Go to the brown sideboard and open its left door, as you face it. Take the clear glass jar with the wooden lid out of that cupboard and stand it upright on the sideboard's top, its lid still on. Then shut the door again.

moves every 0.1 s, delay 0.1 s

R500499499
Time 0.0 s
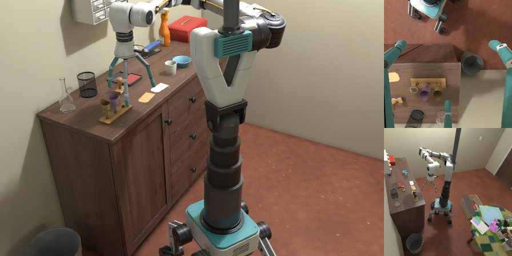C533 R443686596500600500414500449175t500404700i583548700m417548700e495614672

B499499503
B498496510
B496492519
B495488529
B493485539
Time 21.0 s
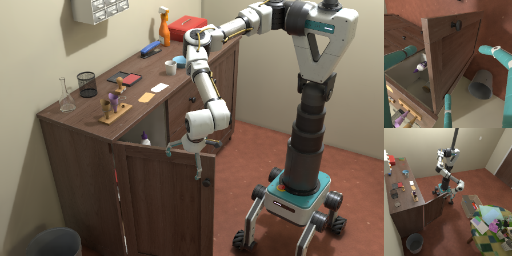C533 R497735558487586549439533428140t500424699i566538700m434538700e506647610

R484474514504474500500e490473514
R488484518508474503500e494478509
R490491522510474505500e495485508
R493496525512474507500e496492507
R493497526512475507500e495495509
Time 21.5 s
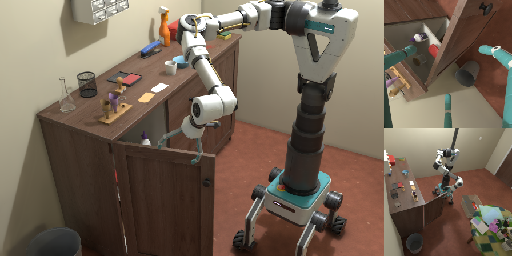C533 R488726565466581547471539412140t500424699i566538700m434538700e501636617

R493498527513475508500e495496509
R492498527513475508500e494494512
R493498527513474508500
R493498527513474507500
R493498528512475507500
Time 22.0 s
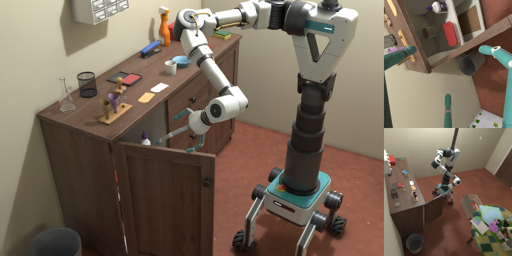C533 R483724577439567542501554416140t500424699i566538700m434538700e499633622

R492498529512475507500
R491499529512475508500e490501523
R491498529513474508500
R491498529513475508500
R491498529513475507500
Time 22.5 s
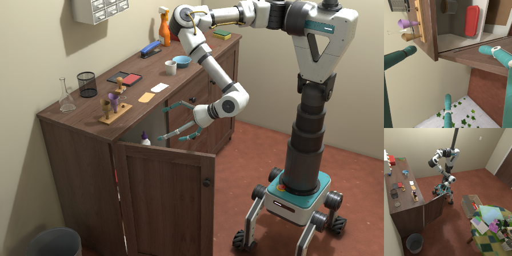C533 R477723588418552525524570433140t500424699i566538700m434538700e495631631

R491498529512475507500e488508540
R491498529512474507500e485525560
R490499530512474507500e486536577
R490498531512475508500e491536586
R490497528511477508500e498528584
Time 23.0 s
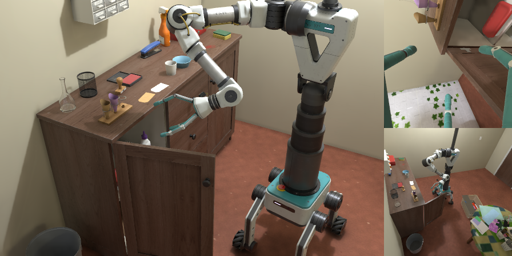C533 R472722600409541499538584460140t500424699i566538700m434538700e490637651

R492496524509479507500e504518575
R494496517507484506500e506511559
R497497511505488504500e506505542
R499497505e504501524
Re502499512
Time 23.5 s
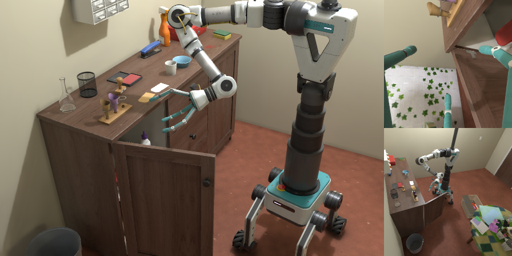C533 R468721607409535480539590481140t500424699i566538700m434538700e491645680

R501498500500499501500
hold
hold
hold
Re503507511
Re506516518
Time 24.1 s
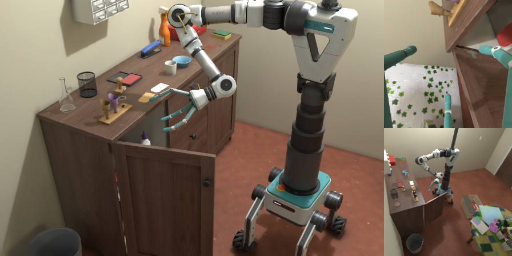C533 R468721607409534479538591482140t500424699i566538700m434538700e491645683

R501499500e508520522
Re508519522
Re509519521
Re509518519
Re509517518
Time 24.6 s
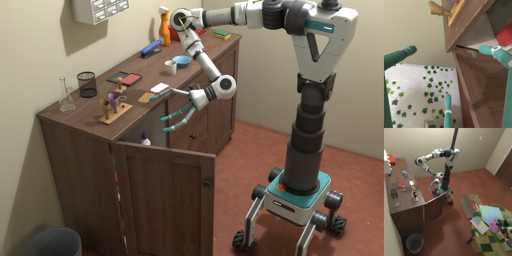C533 R468721607409535479538591482140t500424699i566538700m434538700e494653690

Re509516517
Re509515516
Re509514515
Re510515515
Re510515514
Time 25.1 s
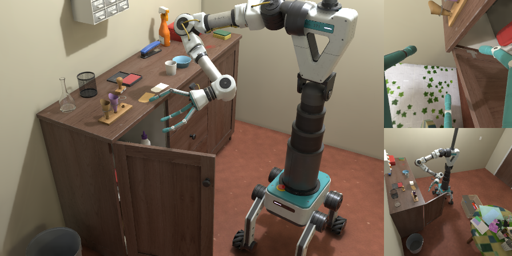C533 R468721607409535479538591482140t500424699i566538700m434538700e498661696

Re510515514
R502498500e511515513
Re511515513
Re512515513
Re512516512
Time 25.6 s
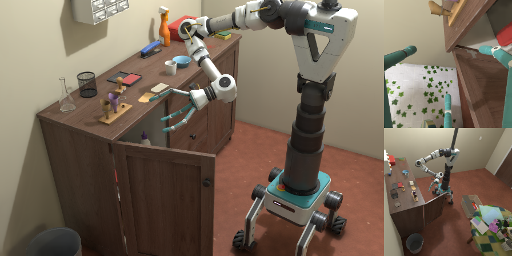C533 R468721607409535479538591482140t500424699i566538700m434538700e502668701

Re513516512
Re515518512
R501498500e517519512
Re518521512
Re520522512
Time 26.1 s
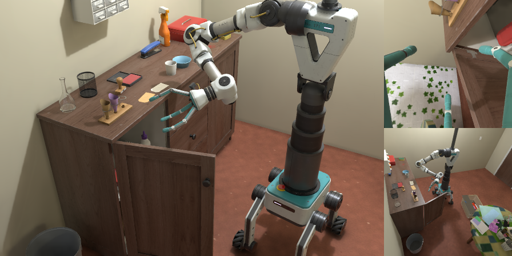C533 R468721607409535479539591482140t500424699i566538700m434538700e508677706

Re522524512
Re525526512
R502499500e528528511
Re532530509
Re535532508
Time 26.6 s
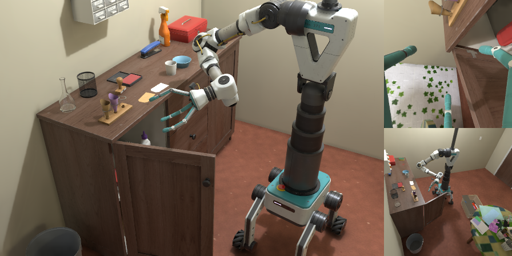C533 R468721607409535479539590482140t500424699i566538700m434538700e519689710

Re539534506
Re542535504
Re535527502
R501498501
hold
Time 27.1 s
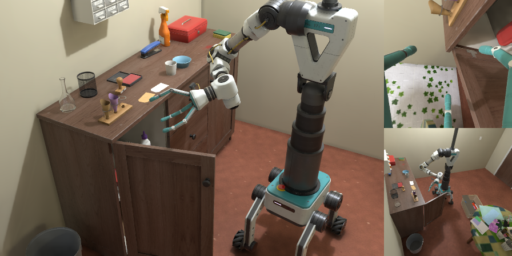C533 R468721607409535479539590482140t500424699i566538700m434538700e535704711

hold
hold
hold
R502499502501502501500
R503500504503504501500
R505501508506507503500
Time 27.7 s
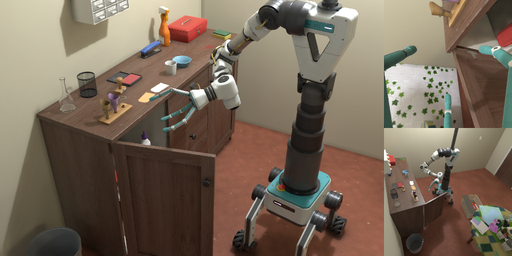C533 R468721608408534480538591482140t500424699i566538700m434538700e537705711

R506501512509510504500
R508501516511514505500
R509502519513517505500
R510503520514518506500e515523471
R509503521515519506500e525526470
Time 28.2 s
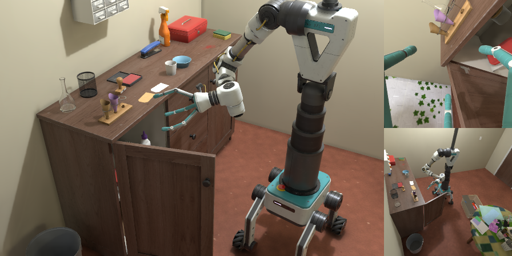C533 R471722616405530503529595490140t500424699i566538700m434538700e540712703

R509504521515519506500e534528470
R509503521515519506500e538527471
R508504519514517505500e535522475
R507503517512514505500e529517479
R505502514509511504500e522511485
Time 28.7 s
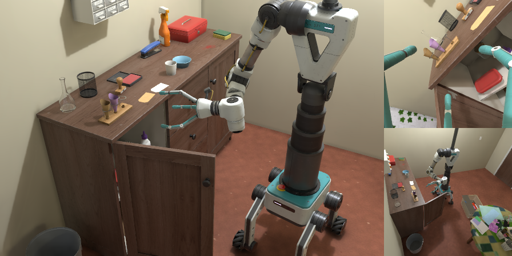C533 R474723627408518534521598505140t500424699i566538700m434538700e554724690

R504501510506508503500e515507490
Re508503494
hold
R501499500
hold
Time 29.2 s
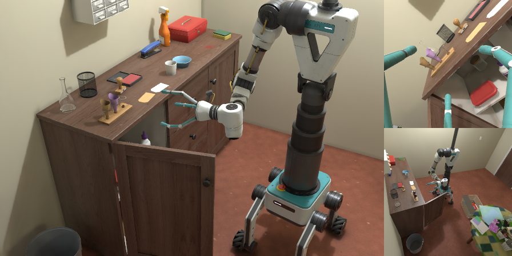C533 R475724631411512544518598510140t500424699i566538700m434538700e560727685

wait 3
R501502500
R501506501e504508500
R502512501e506515499
R502518500e507522499
R501522500501500500500e506525499
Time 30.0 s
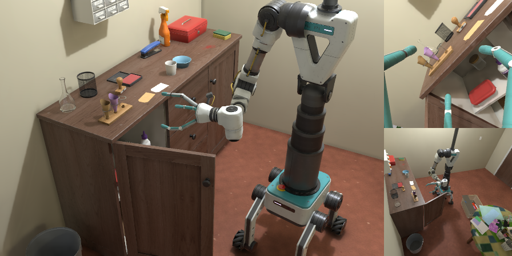C533 R475727631411512544518598510140t500424699i566538700m434538700e562729685

R501527500e507527499
R501530500e507527499
R501528500e506526499
R501525500e504525500
R501523500e503525500
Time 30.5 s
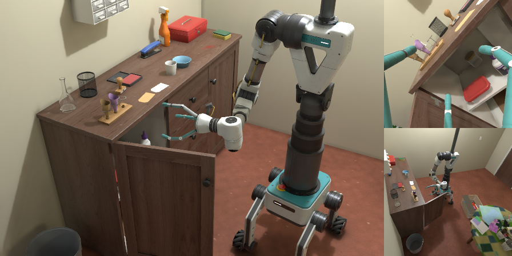C533 R475740631411512544519598511140t500424699i566538700m434538700e565741684

R501524500e503525500
R501524500e503525500
R502524501e504525500
R502523501500500500500e503525500
R501524500e503525499
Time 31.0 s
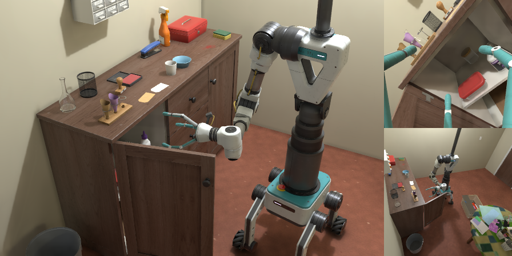C533 R475751631411512544519598511140t500424699i566538700m434538700e567752684

R501524500e503525499
R501525500e503525499
R501523500e503525499
R501523500e503525499
R501524500501500500500e504525499
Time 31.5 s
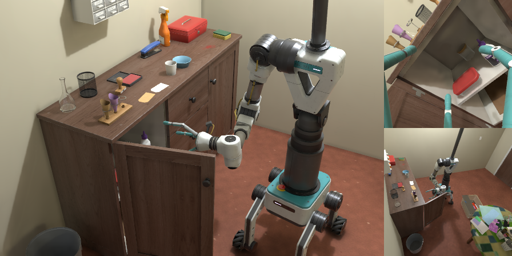C533 R475763631411512544519598511140t500424699i566538700m434538700e568763683

R501524501e505525499
R501525500e505525498
R501524500e505524498
R501523500e505523498
R501522501e505523498
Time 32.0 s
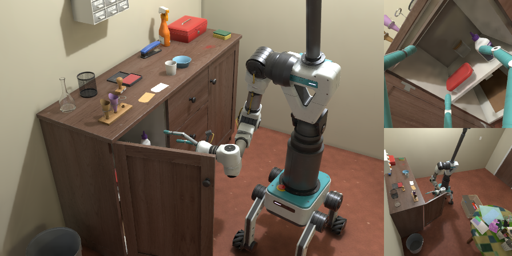C533 R475774631411512544519597512140t500424699i566538700m434538700e571774683

R501523500e506523497
R501522500499500501500e507523497
R501519500e508523496
R501516500e508523495
R501511500e509519494
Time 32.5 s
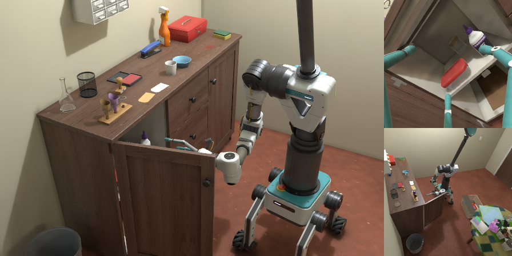C533 R475784631411512544519598511140t500424699i566538700m434538700e574784681

R501505499e510512494
R501500500499500501500e507505495
Re504501497
hold
hold
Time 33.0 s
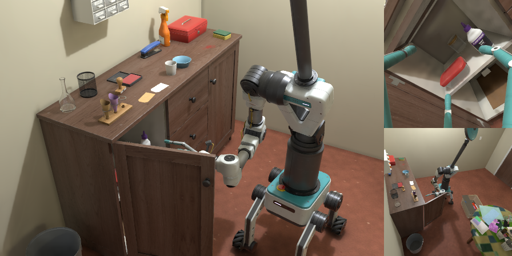C533 R475786630411512544518598510140t500424699i566538700m434538700e578789679

hold
R495500502
R487500503499500500500
R473501506498501499500
R461501508497501499500
R449502510496501498500
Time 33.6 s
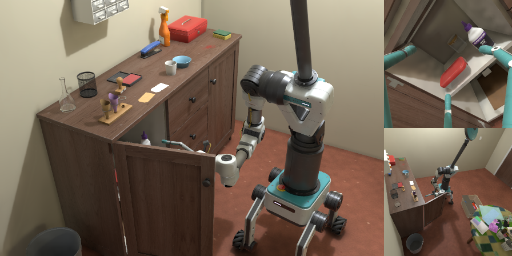C533 R471787631411513544518598509140t500424699i566538700m434538700e575790679

R441503512495501498500
R436503513495501498500
R435503514494501498500
R436503516494502498500
R438503520494502498500
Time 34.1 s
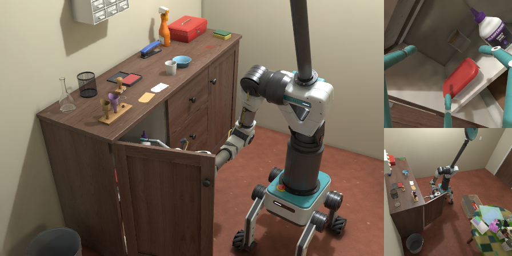C533 R445789637412518545521598502140t500424699i566538700m434538700e561791676

R441504525495503498500
R444504531495504498500
R447505537495505498500
R449505541495505498500
R451506544495505497500
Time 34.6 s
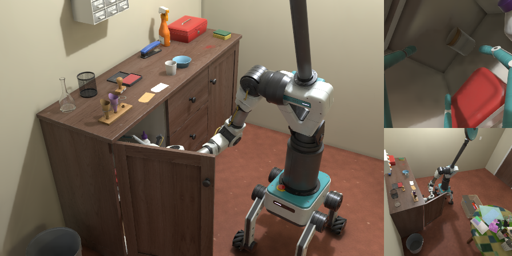C533 R418792649416524548524597493140t500424699i566538700m434538700e545789674

R452505543495505497500
R456504540495505497500
R461503535496504498500
R471502527497503498500
R481501518498502499500
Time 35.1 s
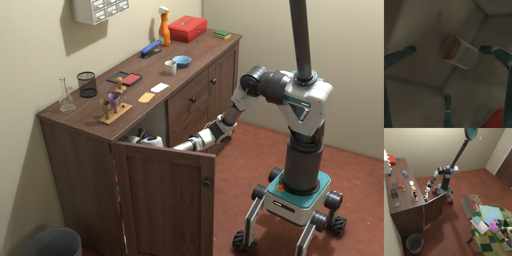C533 R398796667421531552527595484140t500424699i566538700m434538700e533784675

R491500509
hold
hold
R501498500
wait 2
R499499502
R495500505499500500500
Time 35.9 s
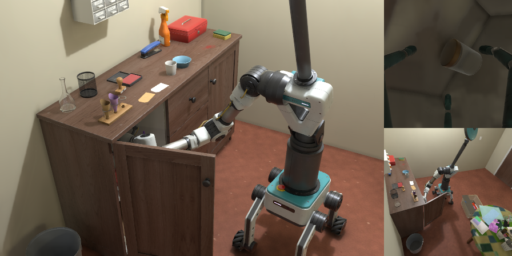C533 R393796672422533553528594482140t500424699i566538700m434538700e529782675

R490503510499500499500
R485504513499500498500
R480506517499499498500
R477506520498499498500
R477508521498499498500
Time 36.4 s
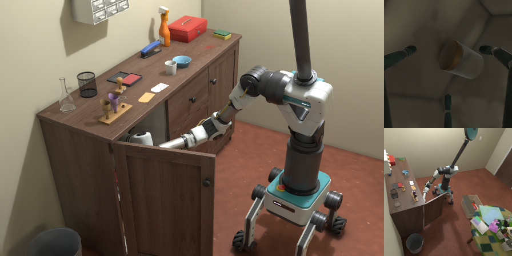C533 R387798676422535553529594481140t500424699i566538700m434538700e526780676

R478507519498499498500
R481507517
R483505515
R485505513
R488504511
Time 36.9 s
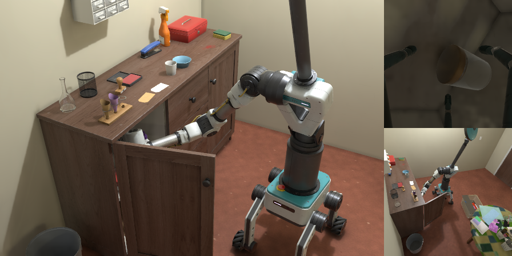C533 R378803684423538551532592479140t500424699i566538700m434538700e520776677

R491502508500500500500
R494501506
hold
hold
hold
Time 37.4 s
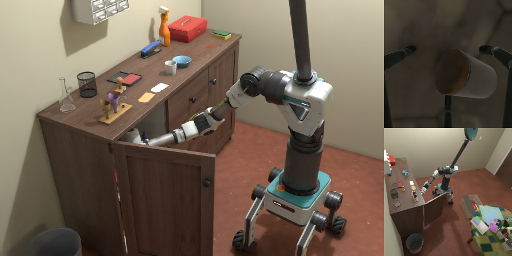C533 R373805688423538551532592479140t500424699i566538700m434538700e516774677

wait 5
Rt500524501i481489501m518489501
Rt500528502i475486502m525486502
R501498499t500528501i475486501m525486501
Rt500528498i480489499m521488499
Rt500528496i475487498m525487498
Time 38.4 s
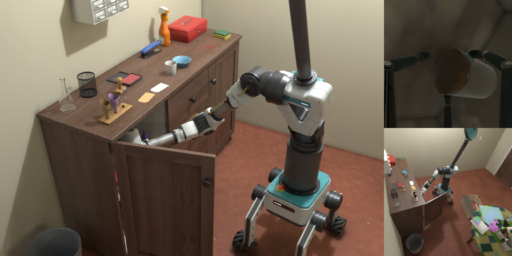C533 R373805688423538551532592479092t500454701i548526702m451527701e516774677

R501496500t500526495i475489498m524489498
Rt500522496m524492498
Rt500519496i476494498m524495498
Rt500520496m524493498
Rt500522493i476490497m524490497
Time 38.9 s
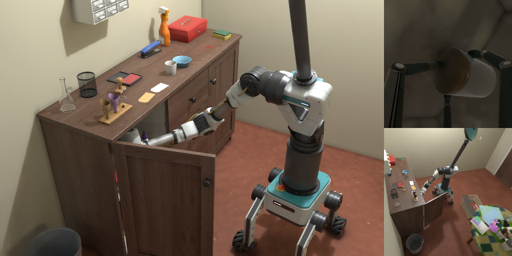C533 R373805688423538551532592479070t500485697i547526702m452527702e516774677

hold
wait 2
R503497499t500499501i497498497m504497498
R505493498501500501500t500506499i487492497m514491497
R508487496502500503500t500514495i475486495m526484495
R511480492503500504500t500517494i472485496m529485496
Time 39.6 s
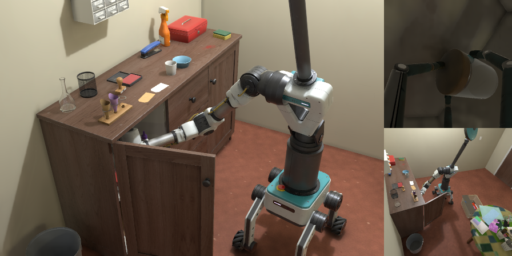C533 R373804688423538551532593479070t500488697i548527700m451527700e517774677

R517474485503500505500t500513495i471486496m529486496
R523472479503500506500t500510496i470485496m530486496
R531472471504500506500
R535472464504501506500i470486496e517514491
R539473460504501506500m530486496e517516487
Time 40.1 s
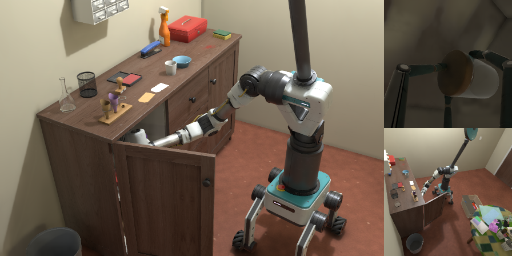C533 R381794681420530552525595484065t500493695i547526700m452527700e522777679

R540473458503501506500i469487496
R542474459503500506500m531487496
R543476460503500505500
R546481462503499504500
R549485464502497503500i468487496m532487496
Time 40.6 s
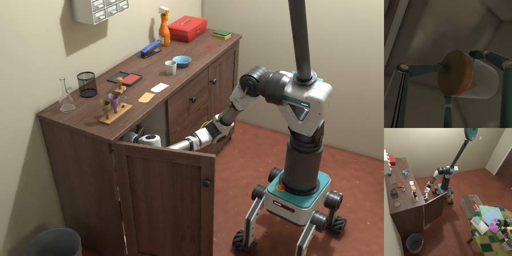C533 R399783662419521554517598489065t500494695i547527700m453528700e531784674

R552490467501496502500m532488496
R555493469501495501500
R556495470501494501500i468488495
R557497472500494500500i467488495m532488495
R557498474499494499500t500508497i467489495m533488495
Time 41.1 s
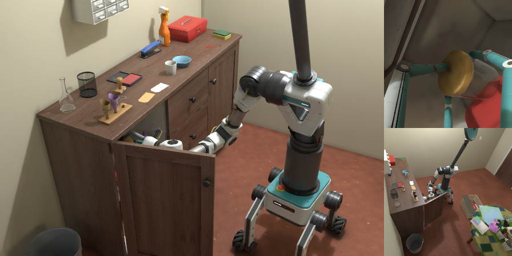C533 R421779647415518549515598492064t500494695i547527700m453528700e544788674

R558500475499495498500
R559502478499496497500m532489496
R560504480498497495500i468489496
R560505482497497494500t500507498m532490496
R559505483497498494500m533489496
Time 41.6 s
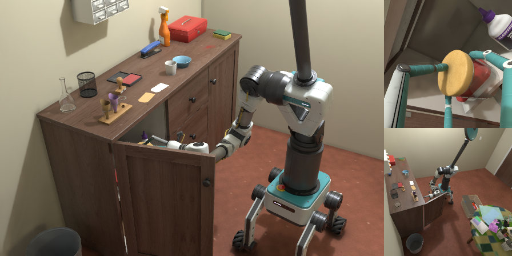C533 R446781636412522542520598491064t500495695i547528700m453529700e560791675

R554505485497498494500i467489495m533489495
R548504487498498495500
R536503490498499496500i467490495
R525502493t500506498
R513500496499500499500
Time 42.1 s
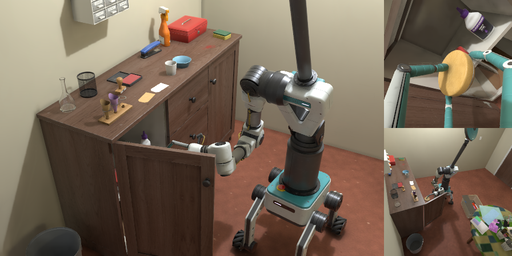C533 R469784629413531538529595488065t500495695i547528700m453530700e575792674

Rt500505498m533490496
hold
Ri467490495m533490495
hold
Rt500504498
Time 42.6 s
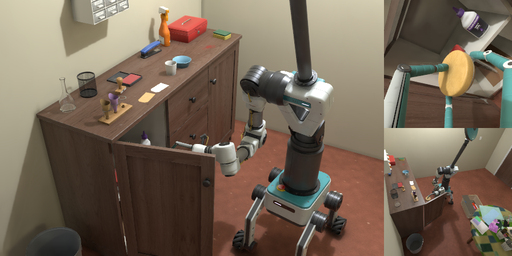C533 R472785628413533537530595487065t500495695i547529700m453530700e577792674

Ri467491495
hold
Rt500504499i466491495
Rt500503499m533490495
R501495500
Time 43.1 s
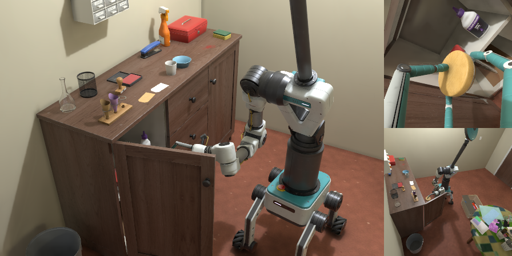C533 R472785628413533537530595487065t500495695i547530700m453530700e577792673

R501491500i467491496m534491495e501495498
R501485500t500503499e503491496
R502480500e505486495
R502477500e505483495
R501472500499500501500t500502499e504480495
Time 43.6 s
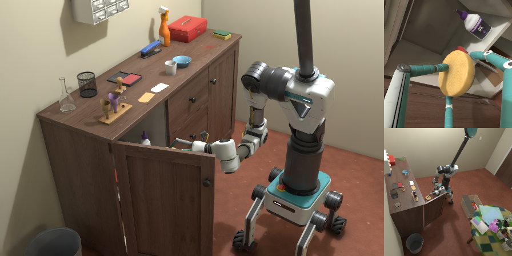C533 R472780628413532537530595487065t500495695i547530700m453530700e578789672

R501467500m533491495e503479494
R501466500i466492495e502478493
R501468500e501478494
R502472500m534490495e501477496
R502472500i467491496m534491496e501477497
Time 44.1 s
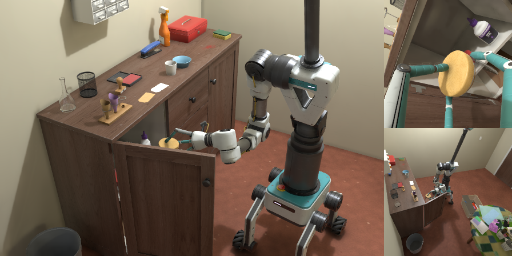C533 R472766628413532537529595486065t500495694i547530700m452531700e580780670

R501473500e501476497
R501472500e501476497
R501472500m534491495e501476497
R501473500e501476498
R501472500e501476498
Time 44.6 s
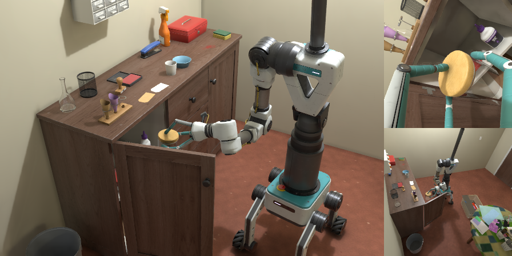C533 R472755628413532537529595486065t500495694i547530700m453531700e581769669

R502473500e501475498
R502472500t500502500e501475498
R502473500e501475498
R501474500e501475499
R501474500e501475499
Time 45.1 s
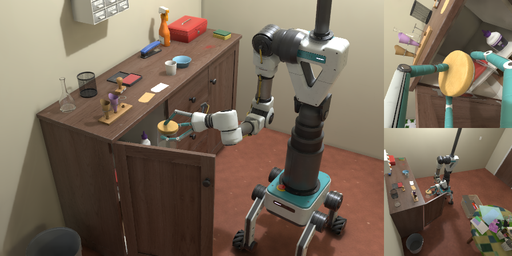C533 R472744627413532537529595486065t500495695i547530700m453531700e582758668

R501474500e501475499
R502473500e501475498
R502473500e501475498
R502474500e501475499
R501474500e501475499
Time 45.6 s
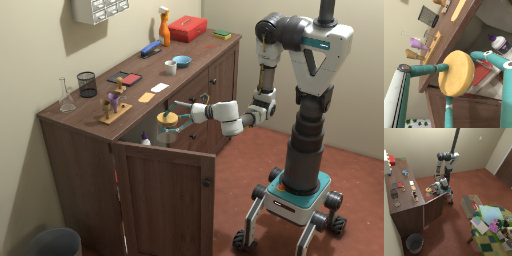C533 R472733627413532537529595486065t500495695i547530700m453531700e583747667

R501474500501500499500e501475499
R501473500e501474499
R502472500e501473499
R502472500e502473500
R502472500e502473500
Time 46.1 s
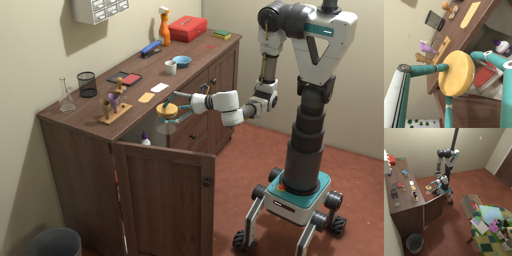C533 R472722628413532537530595487065t500495695i547530700m453531700e583735667

R502473500e502473499
R502474500e503474500
R501477500e503474501
R501482500e503478501
R501488500e503485500
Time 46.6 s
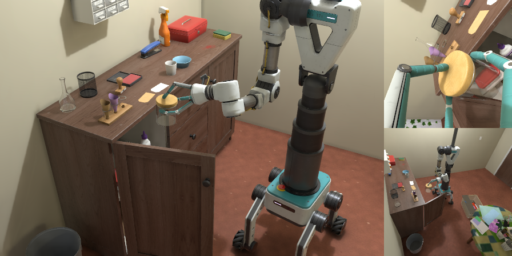C533 R472711628413532537530595487065t500495695i547530700m453531700e585723666

R502493500
hold
hold
hold
hold
hold
